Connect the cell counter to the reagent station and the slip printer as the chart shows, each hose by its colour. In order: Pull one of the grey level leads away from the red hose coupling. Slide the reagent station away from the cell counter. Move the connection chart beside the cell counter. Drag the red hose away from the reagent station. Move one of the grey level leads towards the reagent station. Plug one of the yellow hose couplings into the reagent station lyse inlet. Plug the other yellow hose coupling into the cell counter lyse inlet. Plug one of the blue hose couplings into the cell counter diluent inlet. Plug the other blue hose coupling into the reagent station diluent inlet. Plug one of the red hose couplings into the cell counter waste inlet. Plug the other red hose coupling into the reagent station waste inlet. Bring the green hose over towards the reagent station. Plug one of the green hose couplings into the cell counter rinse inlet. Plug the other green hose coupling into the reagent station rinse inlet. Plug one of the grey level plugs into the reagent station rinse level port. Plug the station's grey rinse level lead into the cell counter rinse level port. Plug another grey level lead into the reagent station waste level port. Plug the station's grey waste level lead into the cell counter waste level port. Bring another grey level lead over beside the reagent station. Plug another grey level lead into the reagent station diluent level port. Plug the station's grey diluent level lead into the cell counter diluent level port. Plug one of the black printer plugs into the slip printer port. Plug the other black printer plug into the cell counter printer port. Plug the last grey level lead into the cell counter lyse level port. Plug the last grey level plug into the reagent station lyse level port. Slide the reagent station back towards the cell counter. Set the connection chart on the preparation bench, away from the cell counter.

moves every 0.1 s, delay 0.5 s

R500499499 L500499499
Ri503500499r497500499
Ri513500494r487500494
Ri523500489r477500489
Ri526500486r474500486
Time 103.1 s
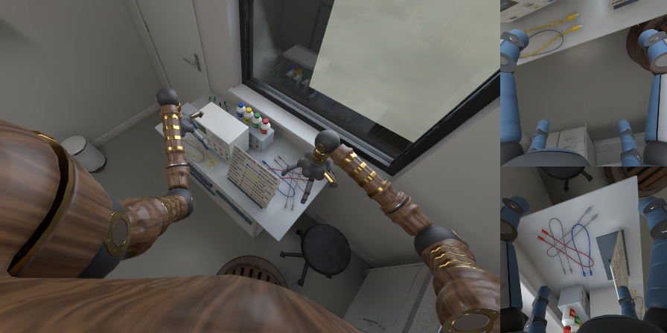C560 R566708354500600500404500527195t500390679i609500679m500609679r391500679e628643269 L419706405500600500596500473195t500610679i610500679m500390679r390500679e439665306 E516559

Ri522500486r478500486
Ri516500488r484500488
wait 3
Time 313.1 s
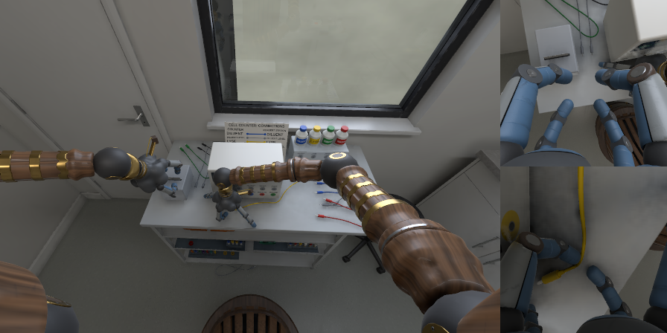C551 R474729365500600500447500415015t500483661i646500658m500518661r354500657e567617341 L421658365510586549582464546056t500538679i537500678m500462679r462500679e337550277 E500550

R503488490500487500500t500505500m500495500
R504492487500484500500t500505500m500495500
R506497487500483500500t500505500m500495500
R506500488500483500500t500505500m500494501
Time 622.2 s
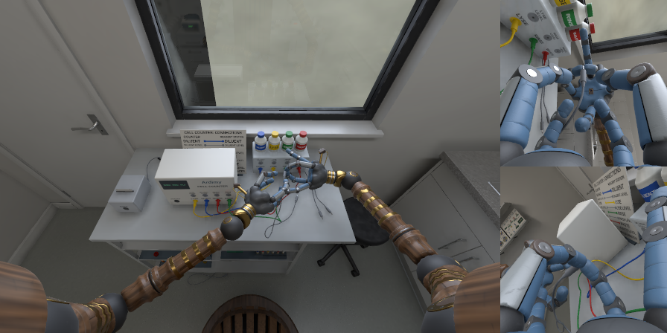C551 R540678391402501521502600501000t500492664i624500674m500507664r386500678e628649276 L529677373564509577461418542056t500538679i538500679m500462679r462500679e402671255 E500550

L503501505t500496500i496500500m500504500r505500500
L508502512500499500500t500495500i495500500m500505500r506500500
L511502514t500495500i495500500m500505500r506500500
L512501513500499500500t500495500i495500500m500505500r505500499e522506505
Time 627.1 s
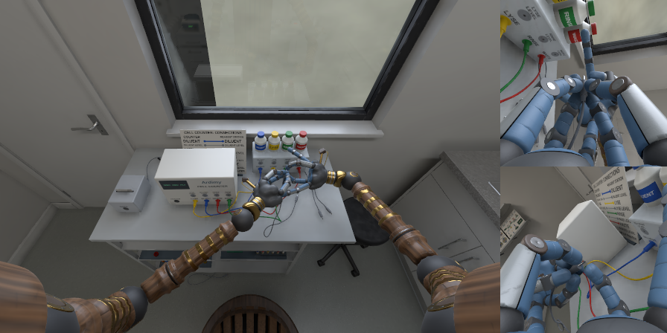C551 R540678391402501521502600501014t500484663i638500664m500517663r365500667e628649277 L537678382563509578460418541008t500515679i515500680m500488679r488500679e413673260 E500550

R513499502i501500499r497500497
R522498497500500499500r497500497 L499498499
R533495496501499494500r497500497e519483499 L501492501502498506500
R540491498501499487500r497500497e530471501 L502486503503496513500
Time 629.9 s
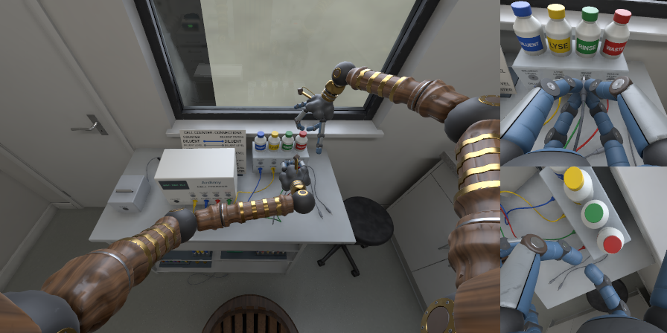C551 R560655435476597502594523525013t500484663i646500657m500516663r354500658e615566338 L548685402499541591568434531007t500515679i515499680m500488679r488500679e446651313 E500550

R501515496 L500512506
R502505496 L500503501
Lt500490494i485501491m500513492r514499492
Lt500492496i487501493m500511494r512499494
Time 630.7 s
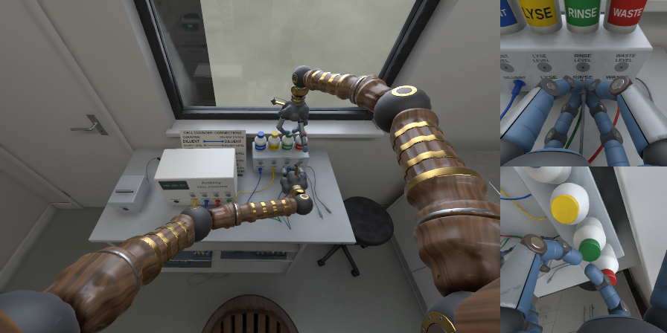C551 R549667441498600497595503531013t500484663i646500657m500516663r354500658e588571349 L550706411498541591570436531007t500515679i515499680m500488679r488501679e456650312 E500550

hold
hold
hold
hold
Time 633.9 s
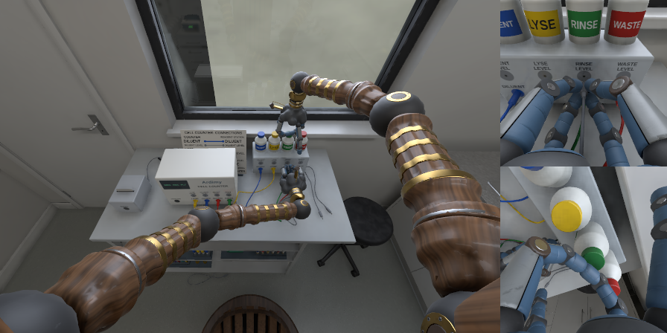C551 R549672443498600499595502532000t500492655i624500674m500506655r384500677e588574350 L550706416497521598570431517006t500516680i515499680m500490678r489500678e464649313 E500550

Ri497500501 L499500503
hold
hold
hold
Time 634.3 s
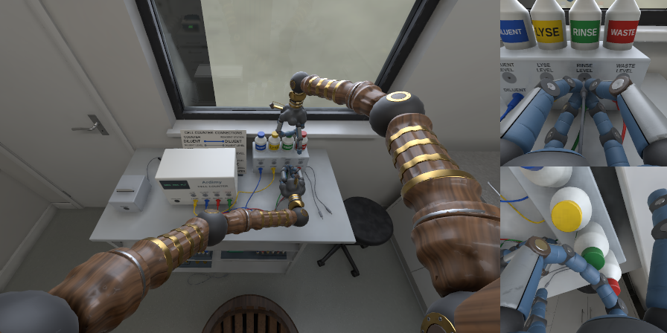C551 R549672443498600499595502532000t500492655i618500676m500506655r384500677e588574350 L550707415496505600570429506006t500516680i515499680m500490678r489500678e471649310 E500550

Lt500490494m503506497
hold
L500500501
hold
L501500501
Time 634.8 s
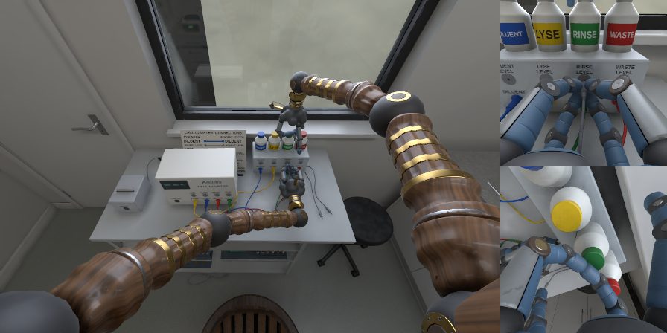C551 R549672443498600499595502532000t500492655i616500677m500506655r384500677e588574350 L550707416496503600570429505006t500516680i515499680m500490678r489500679e472649310 E500550

hold
L500500500
hold
L499500501t500489494m503506497r508505495
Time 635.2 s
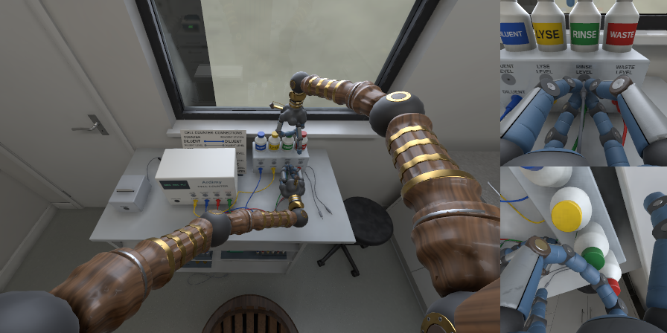C551 R549672443498600499595502532000t500492655i616500677m500506655r384500677e588574350 L550707416496503600570429505007t500516679i515499680m500489678r489500679e473649310 E500550

L499500502
L499500503
L500500503
L500500504
L499500504
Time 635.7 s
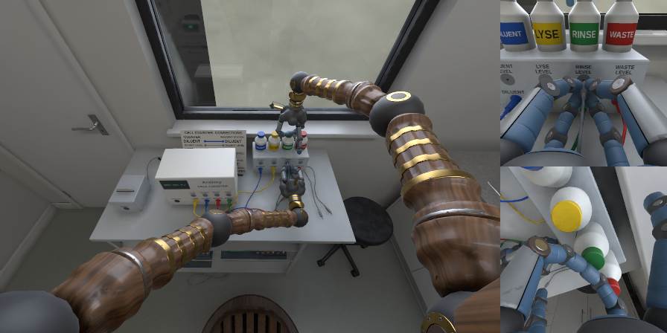C551 R549672443498600499595502532000t500492655i616500677m500506655r384500677e588574350 L550707417496503600570429505006t500516679i515499680m500489678r489500679e473649310 E500550

L499500503i486504492m504505497r508504496
hold
hold
L499501503t500488493i484504491m504508496r511504494
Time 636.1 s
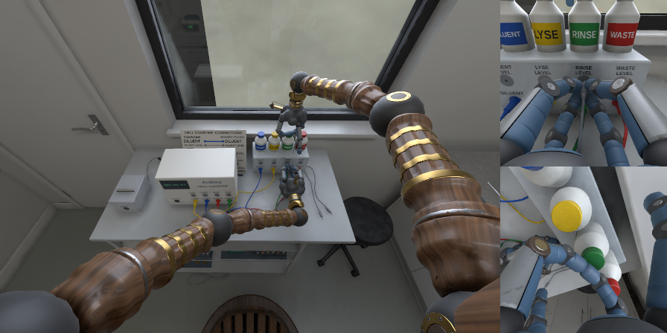C551 R549672443498600499595502532000t500492655i616500677m500506655r384500677e588574350 L550707418496503600570429505006t500516679i515499680m500489678r489500678e474648310 E500550

L499502505t500487493
L499501505i482505490m503510495r513505493
L499500506
L499500505r512505493
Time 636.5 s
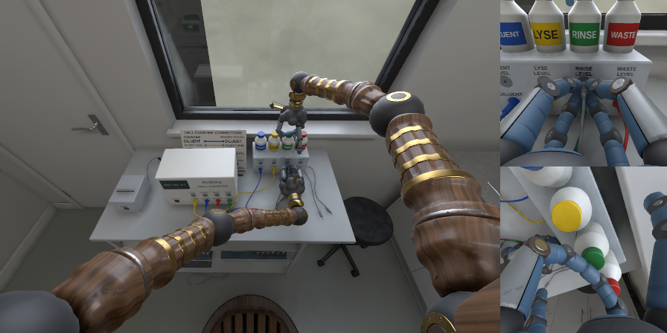C551 R549672443498600499595502532000t500492655i616500677m500506655r384500677e588574350 L550707418496503600570429505006t500516679i515499680m500489678r489500679e474648310 E500550

L499500505
hold
hold
Lt500482489i478505486m503513492r515505490
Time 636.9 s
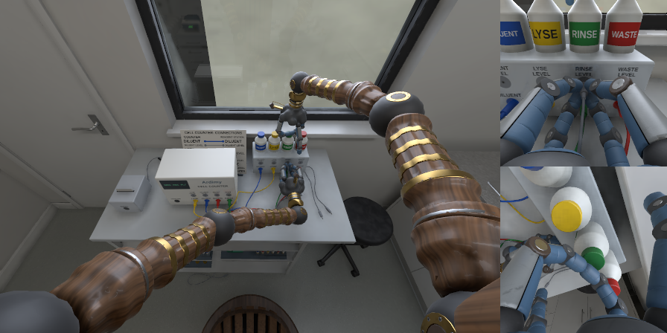C551 R549672443498600499595502532000t500492655i616500677m500506655r384500677e588574351 L550707420496503600570429505006t500516679i515499680m500490678r490500679e476647311 E500550

Lt500476484i468505478m503523484r526505482
L499500507t500472481i463504473m503528480r530505478
L498500509
L498500511t500474482
L498500512
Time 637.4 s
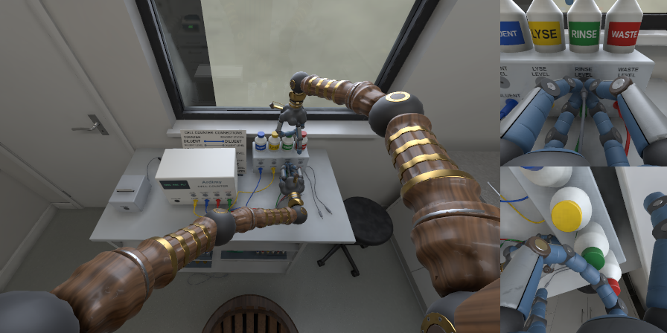C550 R549672443498600499595502532000t500492655i616500677m500506655r384500677e588574351 L550707420496503600570429505006t500516679i515499680m500490678r490500678e476647311 E500550

Lt500476484i464501474m500531476r532500476
hold
hold
hold
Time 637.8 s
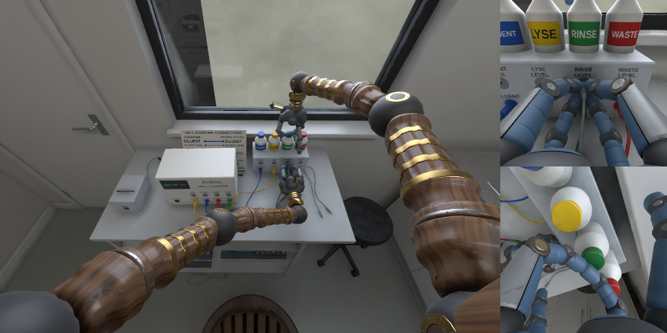C550 R549672443498600499595502532000t500492655i616500677m500506655r384500677e588574351 L550707422496503600570429505004t500515679i514499679m500491678r490500678e478646311 E500550

L498499505
L498499502
L499499499
L499499497
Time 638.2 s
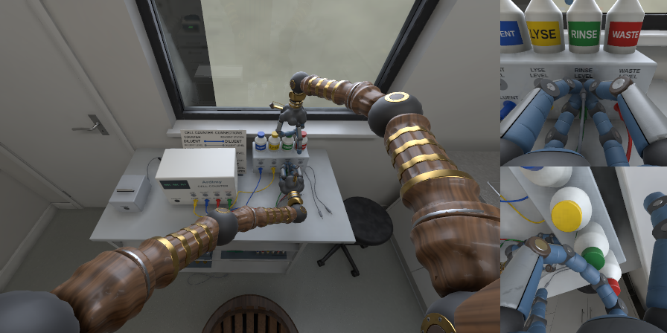C550 R549672443498600499595502532000t500492655i616500677m500506655r384500677e587575351 L550707422496503600570429505004t500514678i514497679m500491678r491499678e478646311 E500550

L499500496
Rt500509496m500486490
hold
hold
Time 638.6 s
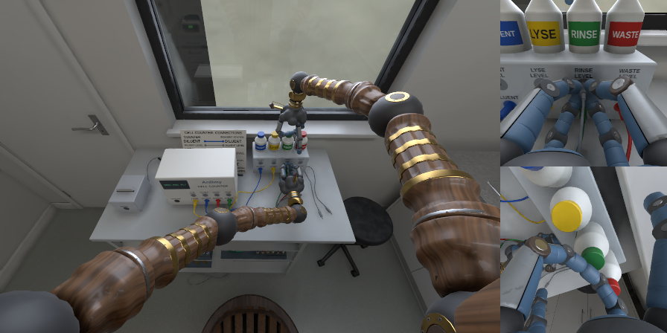C551 R548672443498600499595502532000t500492655i616500677m500506655r384500677e588574351 L550707421496503600570429505004t500515678i513497679m500491678r491499678e477647311 E500550

R503503500t500507497i503500499m500489492r497500498 Lt500487493i481502489m500517489r517501489
R503491498499500500500t500499502i513500493m500499500r486500492e498494501 Lt500499500i499500500m500501500r501500500
R502478492500496500500t500491506i521500488m500510506r476500485 L499499497t500501500i501500500m500499500r499500500
R501468484500492500500t500487506i526500483m500514507 Lt500501500i501500500m500499500r499500500
R502477474500488500500m500513506r485500489 L499496497t500502499i501500499m500498499r498500499
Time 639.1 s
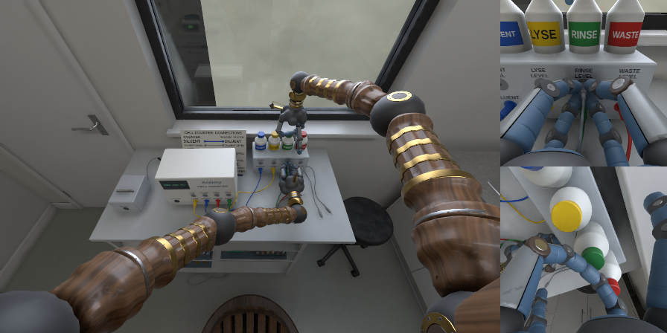C551 R548672442498600499595502532000t500492655i616500677m500506654r384500677e588574350 L550707421496503600570429505004t500515678i513497679m500491678r490499678e476647310 E500550

R502493469500485500500i511500491r491500493e525491490 L499496496t500502499i502501499m500498499r498500499
R502503469500483501500e522496491 L499494487t500508499i509502498m500489499r488501499
R502506472500483501500 L499490476t500513500i514503499m500482499r480501499
R502507474500483500500r497500498 L499485464t500517501i517502500m500474499r473501499
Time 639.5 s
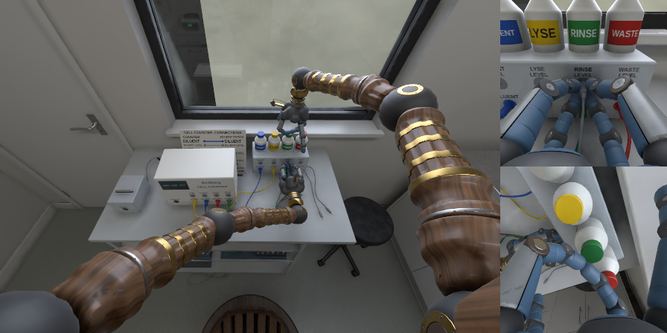C551 R550664438499600499592502538008t500485661i635500666m500513660r365500666e594566347 L550707419496504600570429505009t500517679i516496680m500488679r489499679e474647309 E500550

R502507475500483500500 L499480456t500515501i516501501m500481501r481501501
R501507477500484500500 L499473456t500508500m500490501r491500501
R502508477500484500500e510502495 L497467460i505501500m500498501r499500501e476509498
R502508478499483500500 L487467464r501500501e470508499
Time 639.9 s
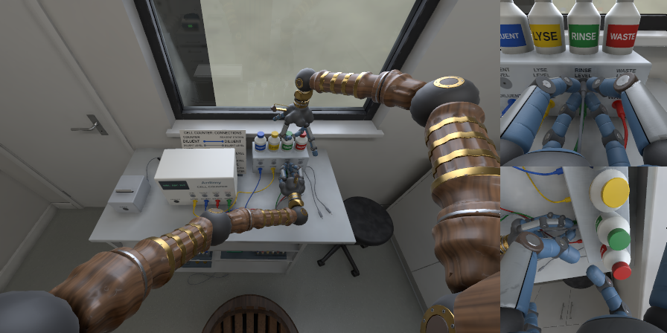C551 R551665426498600500580501559022t500479663i646500658m500520663r356500659e606562342 L550705414496504600570429505025t500524678i522498678m500479677r479499677e469649309 E500550

R502507479500483500500 L475470468e464508497
R501508479500484500500 L466475471499499500500e459504498
R501508479500485500500 L461479473496499500500e457503497
R501508479500484500500 L459481474493500500500e455503493
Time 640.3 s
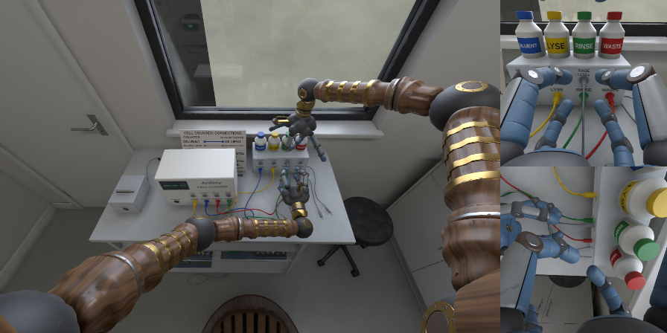C551 R552668416499600500562501578022t500479663i646500657m500520663r354500657e614562339 L550694396497504600570429506057t500538679i537499679m500461678r461500678e456655307 E500550

R502508479500484500500 L459482474491500500500e456502491
R502508479500484500500 L458484474489499500500e457500491
R502509478500484500500 L456485474487499500500
R502510477500484500500 L455485475486499500500
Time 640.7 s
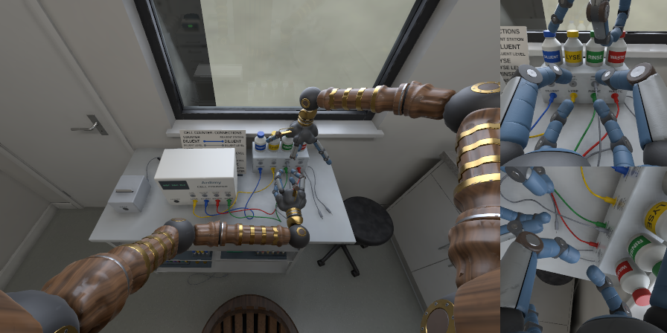C551 R553671408499600500541500591022t500479663i646500657m500521663r354500657e620562336 L537683383497508600570429508056t500538679i537500679m500462678r462500679e437657305 E500550

R502510476500484500500 L454486475486500500500
R502510475500484500500 L454489476486500501500
R502511475500483500500 L453490476486500501500
R502514473500483499500e506503495 L454490476487499500500
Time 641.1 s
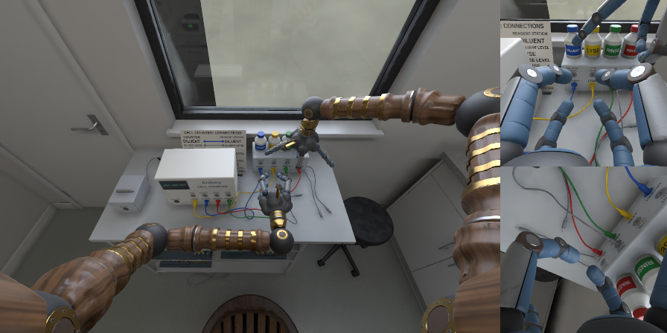C551 R555675400499600500520500598022t500479663i646500657m500521663r354500657e624562333 L522677373498523597570431517056t500538679i537500679m500462678r462500679e422658302 E500550

R502517471500484499500e505503496 L455491476488499500500e459482492
R501518479500488500500e503508498 L462493480490500500500e466482493
R501519489500494500500e500512500 L472495486494500501500e475488492
R500513496 L485498493497499501500e488496495
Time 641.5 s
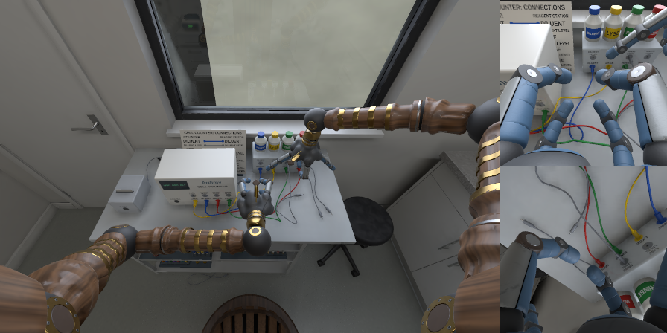C551 R556680390499600500495500600022t500479663i646500657m500521663r354500657e629564330 L503672362499542591571436530056t500538679i537500679m500462678r462500679e402654298 E500550

L495499498
hold
hold
R500499498
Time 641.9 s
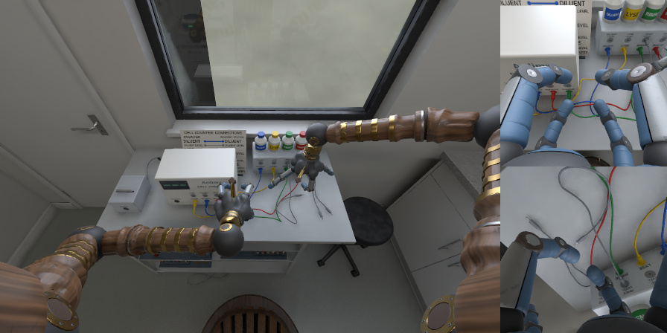C551 R558687381499600501474499597022t500479663i646500657m500521663r354500657e633565328 L486669353501556583570441539056t500538679i537500679m500462678r462500679e384646295 E500550

hold
R500499499
R501499499 L498499498
hold
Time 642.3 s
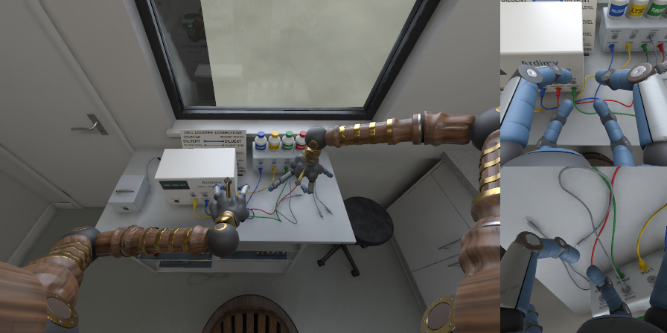C551 R558690380500600501473499596022t500479663i646500657m500521663r354500657e632567327 L483668352499557582570442541056t500538679i537500679m500462678r462500679e381645293 E500550

hold
hold
R503509502
R507520506500501500500
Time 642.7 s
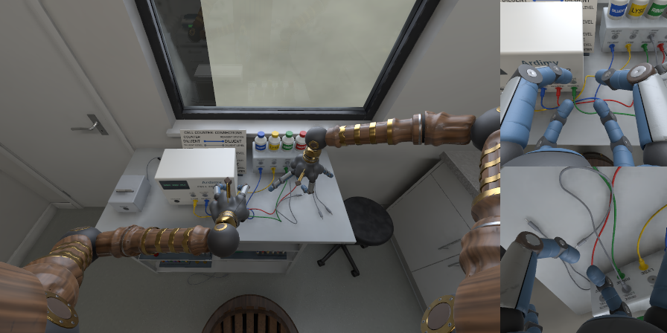C551 R558690380500600501474499596022t500479663i646500657m500521663r354500657e633567327 L483668351499557582570442541056t500538679i537500679m500462678r462500679e381645293 E500550

R511531510500503500500e496524502 L500500499
R515538513500505500500e493528503
R516543513500506500500e491532503
R515543513500505500500e491531502
R513544511501504500500e489534502
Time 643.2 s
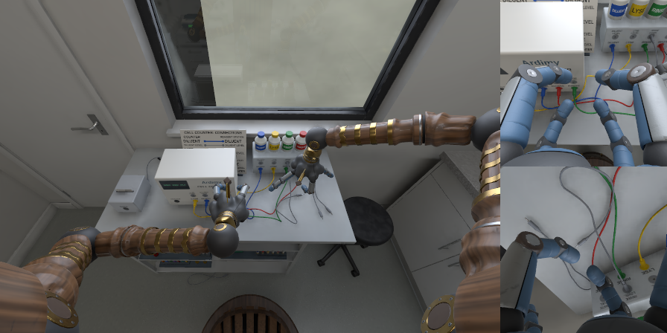C551 R559693381500600500474500596022t500479663i646500657m500521663r354500657e632571328 L483668351499557582570442541056t500538679i537500679m500462678r462500679e381645293 E500550

R510542508501504499500e488533501
R505533504e488526502
R501523500501501500500e491518502
R499511499
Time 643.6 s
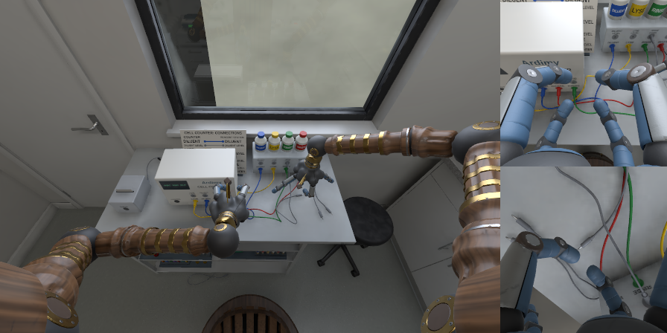C551 R566711387499600499481501598022t500479663i646500657m500521663r354500657e629584328 L483669351499557582570442541056t500538679i537500679m500462678r462500679e381645293 E500550

hold
hold
hold
hold
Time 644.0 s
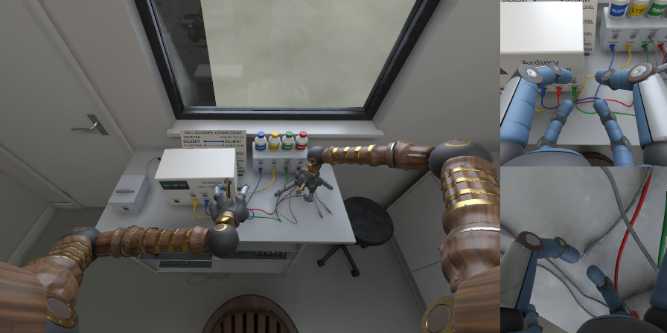C551 R569727390500600499485501599022t500479663i646500657m500521663r354500657e625594328 L483668351499557582570442541056t500538679i537500679m500462678r462500679e381645293 E500550

Rm501500500
hold
R499499500
hold
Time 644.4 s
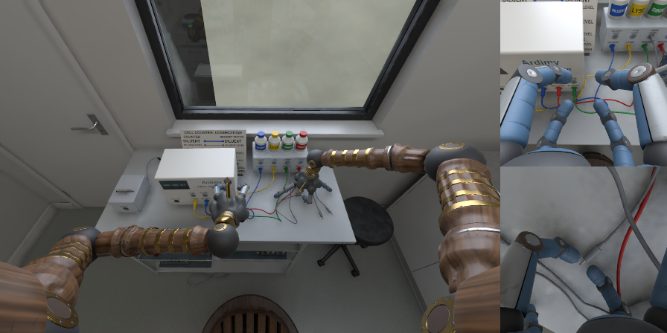C551 R569729390499600500485500599022t500479663i646500657m500521663r354500657e625595328 L483668351499557582570442541056t500538679i537500679m500462678r462500679e381645293 E500550

Rm500501500
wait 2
Rt500505500m499495500
hold
Rt500505500
Rt500505500m500495500
Rt500505500m500495500
Rt500505500m500495500
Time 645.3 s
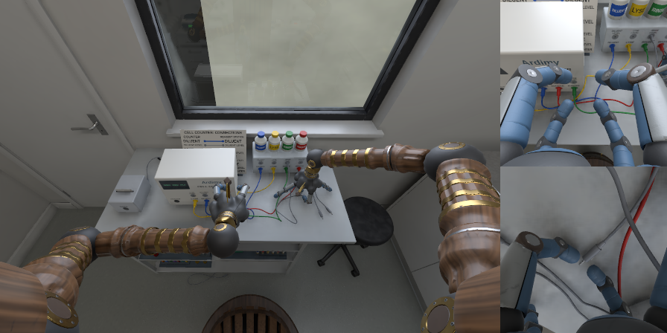C551 R569729390499600500485500599022t500479663i646500657m501521663r354500657e625595328 L483668351499557582570442541056t500538679i537500679m500462678r462500679e381645293 E500550

Rt500505500m500495500
Rt500505500m500495500
Rt500505500m500495500
Rt500503498i499500501m500495496r501500501
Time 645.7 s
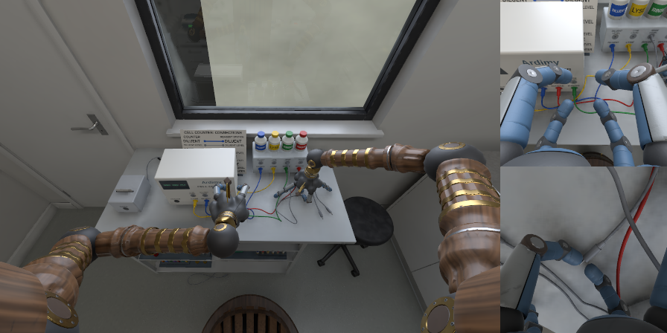C551 R569729390499600500485500599009t500486663i646500657m500515663r354500657e625595328 L483668351499557582570442541056t500538679i537500679m500462678r462500679e381645293 E500550

Rt500504497i495500504m500493495r503500503
Ri494500505r504500503
Ri494500505m500494496r504500504
Rt500504497i494500505m501493495r504500503
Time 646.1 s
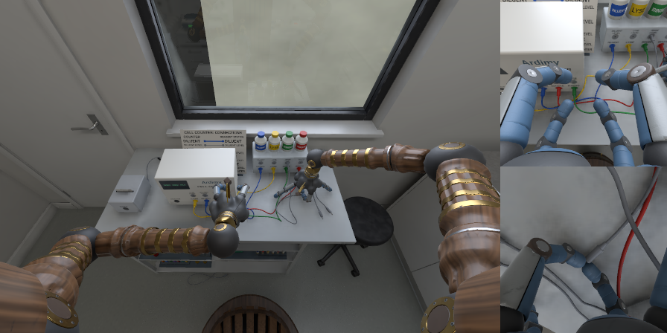C551 R569728390499600500485500599000t500492663i646500657m500510664r354500657e625595328 L483668351499557582570442541056t500538679i537500679m500462678r462500679e381645293 E500550

Rt500505497i494500505m501492495r507500506
Rt500505496i493500505m500491494
R500499499t500506496i494500504
R500497499t500506495m500490493r501500500
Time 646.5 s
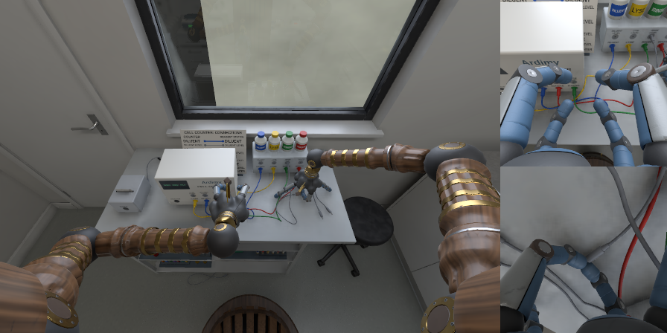C551 R569728391499600500485500599000t500493663i642500661m499508663r357500661e625595328 L483668351499557582570442541056t500538679i537500679m500462678r462500679e381645293 E500550

R500493499t500507495i497500502m500489492r499500499
R499489499t500507494m500489491
R499484499i495500503m500488491r498500499
R499479499i492500505r501500500
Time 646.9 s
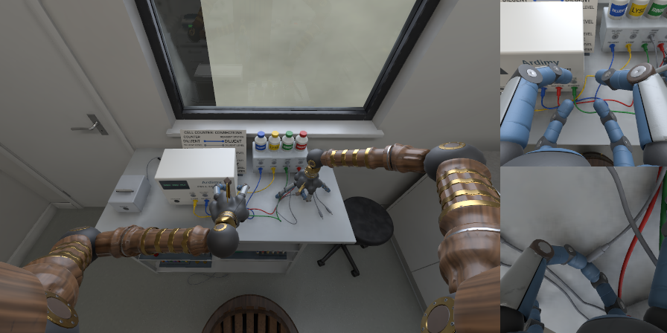C551 R569728391499600500485500599000t500493663i635500666m500508663r363500665e625595328 L483668351499557582570442541056t500538679i537500679m500462678r462500679e381645293 E500550

R499482499i492500505r503500502
R500491499i491500505r504500503
Ri493500504r508500505
Ri494500503r505500503
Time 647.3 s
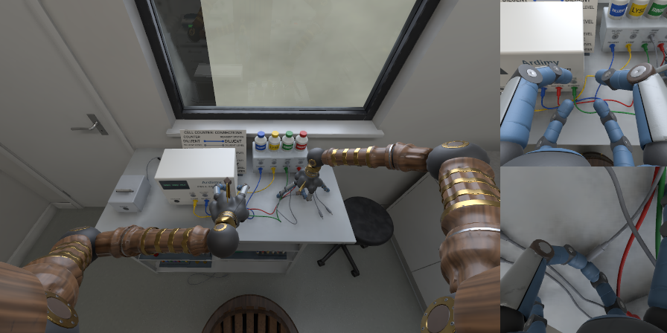C551 R569725390500600500485500599000t500493663i631500669m500508663r366500668e627592328 L483668351499557582570442541056t500538679i537500679m500462678r462500679e381645293 E500550

Ri495500502r502500501
Rr503500501
hold
Rr505500502
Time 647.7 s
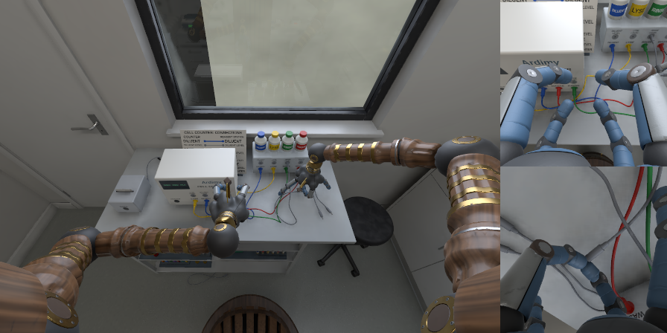C551 R569719390500600500485500599000t500493663i622500674m500507663r368500669e628589328 L483668351499557582570442541056t500538679i537500679m500462678r462500679e381645293 E500550

R500495498t500508493m500487489r506500503
R500485494500499500500t500509493r506500503e502489501
R499473490500497500500r506500503e507479499
R497463487500494500500t500508493e510474497
R496459485500491500500t500506495i502500499m500491493r499500499e509473497
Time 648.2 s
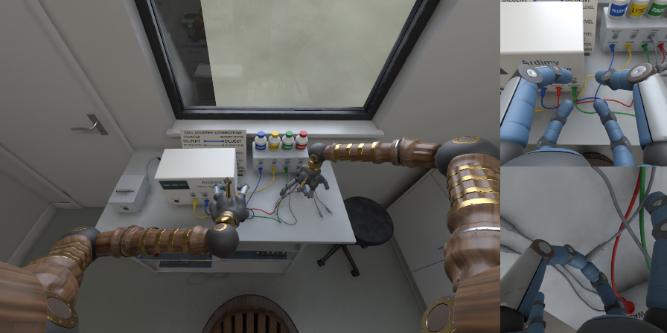C551 R569720390500600500485500599000t500493663i616500677m500507663r377500674e628589328 L483668351499557582570442541056t500538679i537500679m500462678r462500679e381645293 E500550

R494457485500487499500t500503497i508500496m500495496r492500496e508470497
R492460485500485499500i513500493m500494496r487500493e504472499
R492468487499486500500t500504497i513500493m500493495r487500493e503478498 Le500501500
R494476491499490500500t500505496i510500494m500492494r491500494e502485499
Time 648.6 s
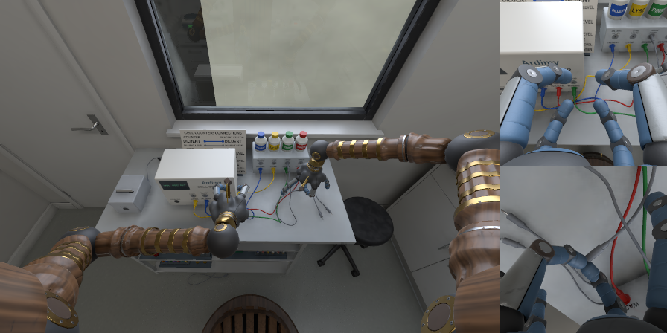C551 R569710387500600500481500598000t500493663i616500677m500508663r383500677e632581326 L483669351499557582570442541056t500538679i537500679m500462678r462500679e381645293 E500550

R497488495499495500500i506500496r494500496e500495500
Rt500506495m500491493e499499501
Rm500490492
Rt500507494
